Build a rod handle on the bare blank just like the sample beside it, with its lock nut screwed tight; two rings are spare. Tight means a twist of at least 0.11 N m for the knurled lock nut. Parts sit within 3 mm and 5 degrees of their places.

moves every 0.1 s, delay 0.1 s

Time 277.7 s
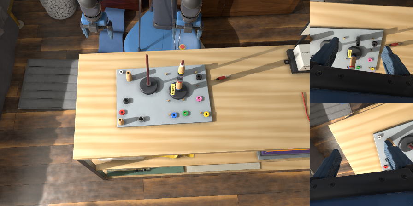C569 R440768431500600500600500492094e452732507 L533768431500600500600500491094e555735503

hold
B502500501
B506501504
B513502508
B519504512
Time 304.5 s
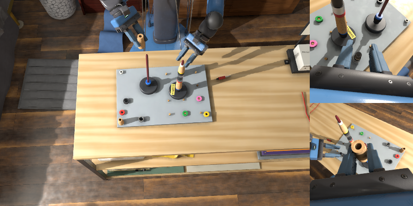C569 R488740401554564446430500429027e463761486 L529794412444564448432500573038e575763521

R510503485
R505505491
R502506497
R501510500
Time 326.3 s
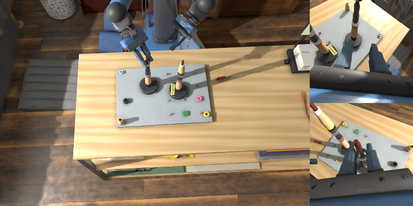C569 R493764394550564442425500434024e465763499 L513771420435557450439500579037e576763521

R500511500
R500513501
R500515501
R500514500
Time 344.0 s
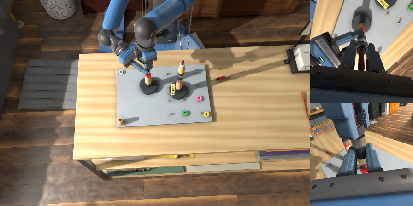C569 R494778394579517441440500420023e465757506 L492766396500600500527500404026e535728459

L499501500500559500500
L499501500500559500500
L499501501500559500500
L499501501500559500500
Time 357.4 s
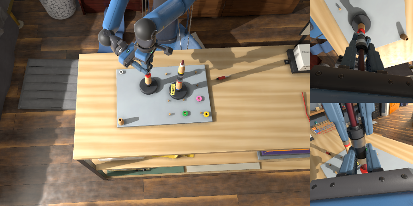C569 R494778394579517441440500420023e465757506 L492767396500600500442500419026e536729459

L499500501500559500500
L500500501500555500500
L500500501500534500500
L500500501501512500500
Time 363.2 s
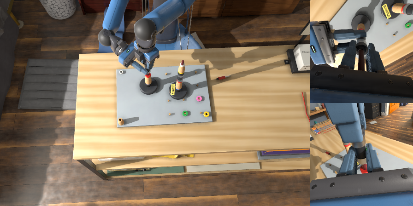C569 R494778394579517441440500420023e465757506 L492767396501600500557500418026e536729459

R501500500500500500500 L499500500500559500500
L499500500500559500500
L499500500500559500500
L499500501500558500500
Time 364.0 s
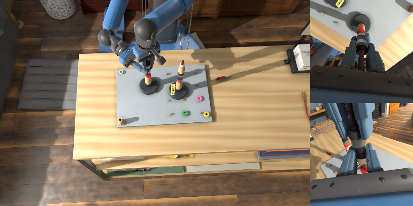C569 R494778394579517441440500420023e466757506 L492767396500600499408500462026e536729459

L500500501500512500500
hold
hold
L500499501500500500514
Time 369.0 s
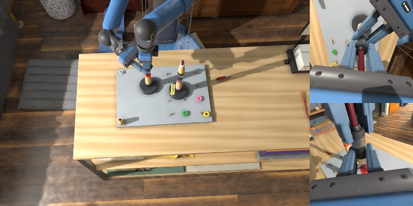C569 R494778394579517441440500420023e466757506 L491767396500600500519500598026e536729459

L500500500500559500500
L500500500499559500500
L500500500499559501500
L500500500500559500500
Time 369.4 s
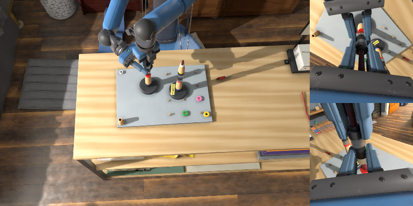C569 R494778394579517441440500420023e465757506 L491767396500600500588500547026e535729459

L500500500500559500500
L500500500500558500500
L500500500500559500500
L500500500500559500500
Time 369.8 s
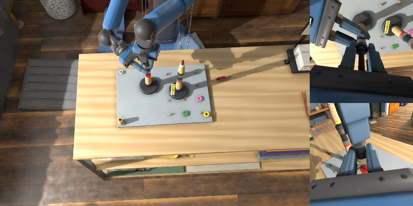C569 R494778394579517441440500420023e465757506 L492767396500600500592500461026e536729459

L499500500500559500500
L499500500500559500500
L499500500500559500500
L499500500500559500500
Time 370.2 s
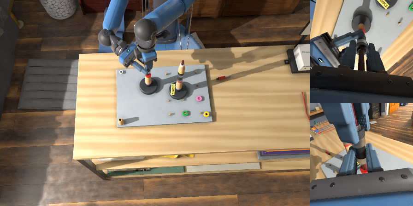C569 R494778394579517441440500420023e466757506 L492767396500600500527500404026e536729459

L499500500500559500500
L500500500500560500500
L500500500500559500500
L501500500500559500500
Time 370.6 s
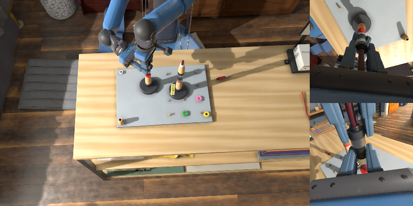C569 R494778394578517440439500421023e466757506 L491767396500600500442500418027e535728459

L500500500500560501500
L500500500500555501500
R500499501500499500500 L500500500499535500500
hold
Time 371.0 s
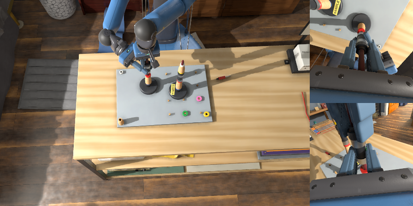C569 R494778394578517440439500420023e466757506 L492767396500600500401500486026e536729459

R500499500500499500500 L500500500500502500500
L500500500
hold
L500500500500500500514
L500500500500500500512
hold
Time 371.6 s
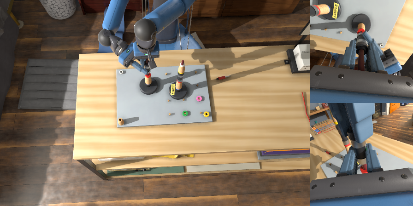C569 R494778394579517441440500420023e465757506 L491767396500600500400500491026e536729459

hold
hold
hold
R500501500 L500500501
R500506501 L499500506497500500500
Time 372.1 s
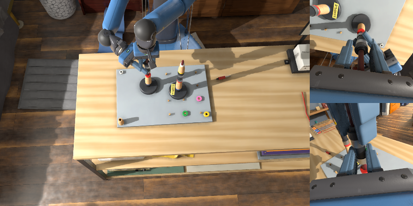C569 R494778394579517441440500420023e465757506 L491767396500600500400500491038e536729459

R500512501 L499500511494500500500
R500515500 L499500516491500499500
R500515500 L498499520489500499500
R500511501 L499499519489500499500
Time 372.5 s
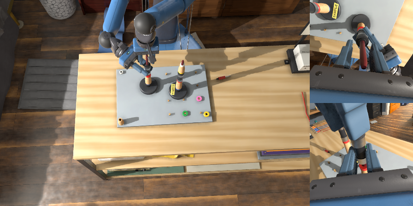C569 R494782394579517441440500420023e465757505 L491767400501600492400500491038e537734465

R500506501500501500517 L499500515492500499500
R501503500 L499501508496500499500
L500501503
hold
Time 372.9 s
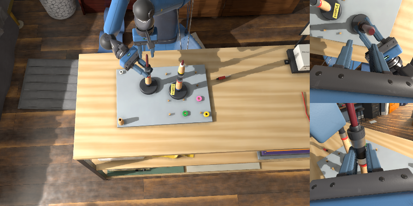C569 R494785394578517440440500420023e465757505 L491767406502598479400500491038e538740474

hold
hold
L500499500
hold
hold
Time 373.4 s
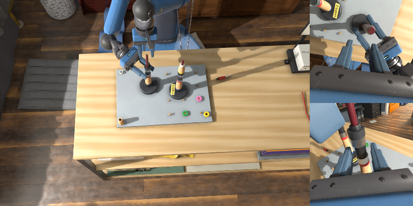C569 R494786394579517441440500420040e465757505 L490767406502598479400500491038e538740474

hold
R493500505 L507501503499500500500
R485500509 L515502506498499500500
R475502510502500502500 L528504511497497500500
R466505505505502503500 L539504514496497501500
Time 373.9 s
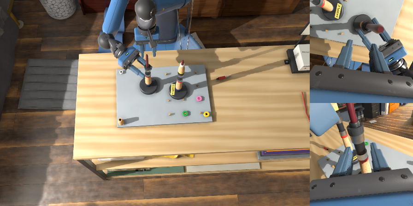C569 R491786396579517440440500420040e465757506 L493768408502598478400500491038e541742476

R464509487509505505500 L546505513495496501500
R466514469513507507500 L549506508495495500500
R469516460514509508500 L550508499495495499500
R473516459514510508500 L549509491494495499500
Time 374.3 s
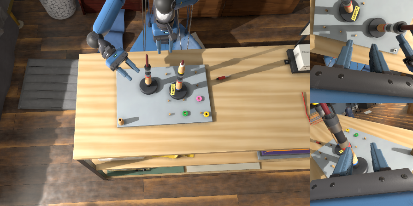C569 R476790391573530439435506425040e463757500 L513770413502596471401498485038e553751486

R477515460513512508500 L546510483494495499500
R479514462512513509500 L544512477494495498500
R482513460510514510500 L541514472494495497500
R486512457508515510500 L539514469494495497500
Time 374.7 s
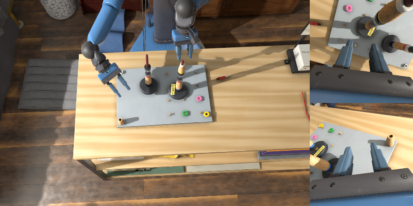C569 R465797373558551436422511438040e458754486 L533774406506593463403497478038e562754492

R492512454505515509500 L536516466494495498500
R497510455503514509500 L534517464494496498500
R500507465502510507500 L533517463494496497500
R501504478500506505500 L531517463494496497500
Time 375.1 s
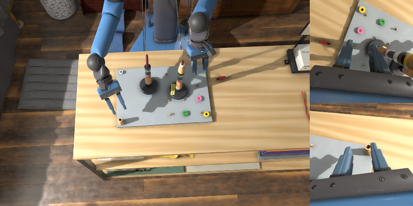C569 R461802354536563431410504457040e458749471 L549781392512589456404499471038e566754490

R501502491 L529519462495496497500
R501500498 L525520461494496497500
L518521459493496497500
L509524458493496497500
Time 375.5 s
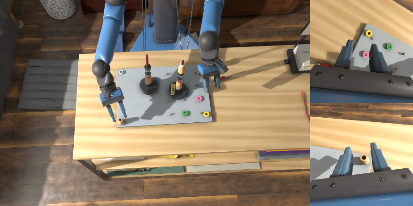C569 R462803348529564429408500462040e458747466 L562790375519585451406500465038e567751482

L495527463494498497500
L485528472495499498500
L485523484
L490516494498500500500
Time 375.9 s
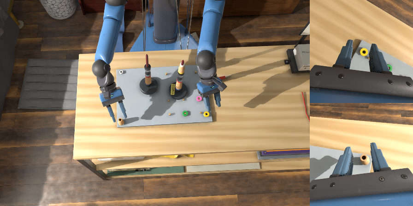C569 R462803348529564429408500462040e458747466 L562802359524580445408501461038e564745470

L495508499
L498503501
hold
hold
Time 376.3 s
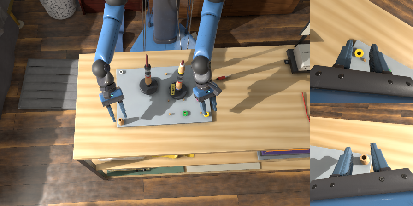C569 R462803348529564429408500462040e458747466 L560806358524579443408500461038e563744467

hold
hold
L500510500
L500521500
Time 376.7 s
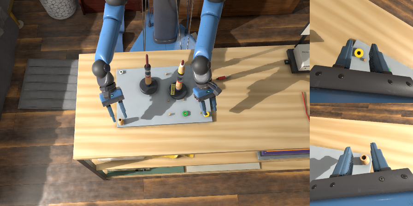C569 R462803348529564429408500462040e458747466 L560807358524579443408500461038e563744467

L500524499
L499522499
L500516500
L500509500
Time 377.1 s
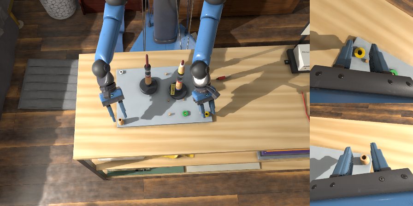C569 R462803348529564429408500462040e458747466 L560816357524579443408500461038e562741463

hold
hold
hold
L500500501500501500462
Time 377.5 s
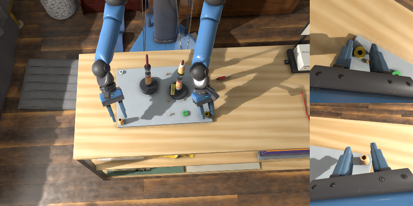C569 R462803348529564429408500462040e458747466 L560819357524579443408500461038e562740462

hold
L500500500
hold
hold
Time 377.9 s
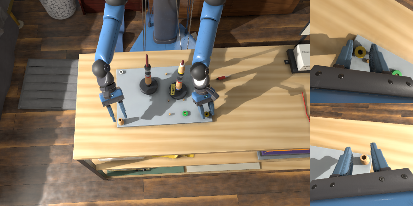C569 R462803348529564429408500462040e458747466 L560819358524579443408500462031e562741462

hold
hold
hold
L500492500
L500482500
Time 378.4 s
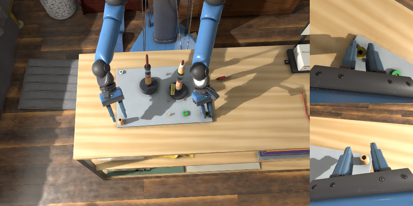C569 R462803348529564429408500462040e458747466 L560819358524579443408500462024e562740462

L503468502
L505456504500501500500
L506450508500503500500
L506449512500504499500
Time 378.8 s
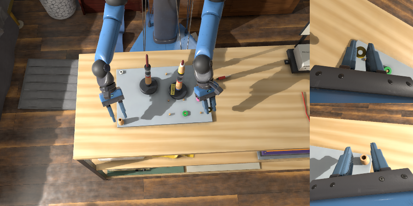C569 R462803348529564429408500462040e458747466 L561803359523579443407500463024e564745469

L503449516500505499500
L498450519499506499500
L493452523499507499500
L488454526500508499500
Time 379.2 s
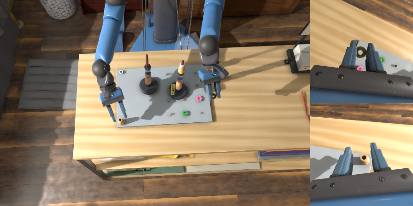C569 R462803348529564429408500462040e458747466 L561781366518578440404500471024e566749477

L484456528500508499500
L480459529500508499500
L477462530500509500500
L473465532500510500500
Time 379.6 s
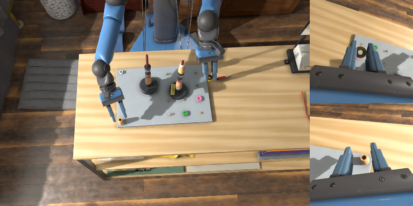C569 R462803348529564429408500462040e458747466 L553762379512577437401501483024e566752484

L469468532501510500500
L466471532501509500500
L461475530501510500500
L458479528501510500500
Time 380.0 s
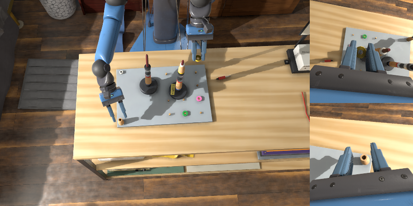C569 R462803348529564429408500462040e458747466 L540748393502577437400501498024e563753487

L453482525501510501500
L449487520501510501500
L446492513501509501500
L445496508502509501500
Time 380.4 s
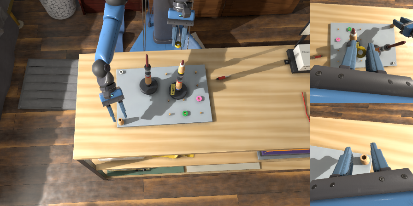C569 R462803348529564429408500462040e458747466 L519742403492578438401501513024e557752487

L446500501501508501500
L451502496500506501500
L464503494500505500500
L478502494
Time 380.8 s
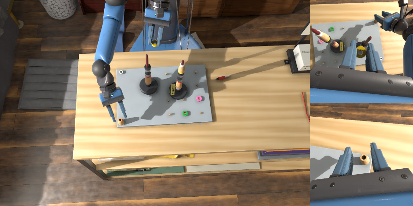C569 R462803348529564429408500462040e458747466 L497742403486579440403500523024e547748483

L490501497
hold
L500499500
hold
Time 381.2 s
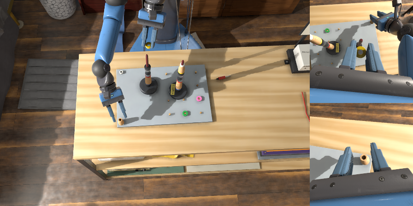C569 R462803348529564429408500462040e458747466 L493742401485579440403500525024e544746482

hold
L500500500
L499501496
L498501490
L497502485
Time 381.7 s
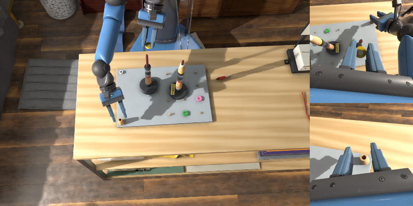C569 R462803348529564429408500462040e458747466 L493743401485579440403500525024e544746482

L496504483
L497505486
L498505493
L499508498
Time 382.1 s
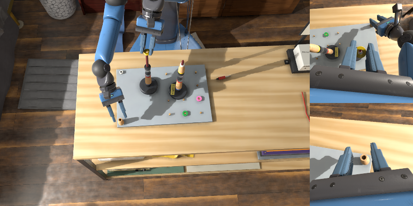C569 R462803348529564429408500462040e458747466 L491744394485579440403500524024e543744478

L500512500
R500504501 L500518501
R499511500 L500524501
R498519499 L500530500
